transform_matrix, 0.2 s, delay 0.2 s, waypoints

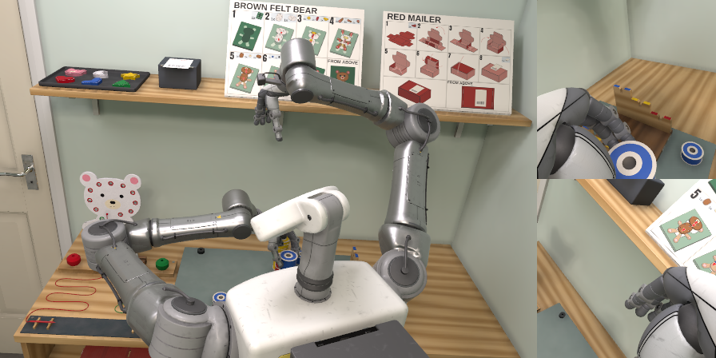R 533 -91 632, 0 0 -100, 100 0 0, 104, tips 9 -10 133, 25 112 135, 7 113 135, -11 113 131. L 449 -149 256, -41 -23 -88, -49 87 -1, 48, tips 13 -18 134, 25 -82 135, 7 -82 135, -11 -46 60. Base. Camera -502 352 1058, 81 -36 -46, -37 -93 7
right matrix: 0.000 1.000 -0.003 0.533 1.000 -0.001 -0.001 -0.091 -0.001 -0.003 -1.000 0.632; gripper: 0.104; thumb: 0.009 -0.010 0.133; index: 0.025 0.112 0.135; middle: 0.007 0.113 0.135; ring: -0.011 0.113 0.131
left matrix: -0.772 -0.487 -0.408 0.449 -0.427 0.873 -0.234 -0.149 0.470 -0.007 -0.883 0.256; gripper: 0.048; thumb: 0.013 -0.018 0.134; index: 0.025 -0.082 0.135; middle: 0.007 -0.082 0.135; ring: -0.011 -0.046 0.060
base: 0.000 0.000 0.000

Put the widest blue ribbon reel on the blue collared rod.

right matrix: 0.000 1.000 -0.002 0.533 1.000 0.000 -0.001 -0.091 -0.001 -0.002 -1.000 0.632
left matrix: -0.769 -0.492 -0.407 0.450 -0.434 0.870 -0.234 -0.150 0.470 -0.003 -0.883 0.244; gripper: 0.033; thumb: 0.013 -0.030 0.133; index: 0.025 -0.077 0.135; middle: 0.007 -0.075 0.134; ring: -0.011 -0.046 0.061
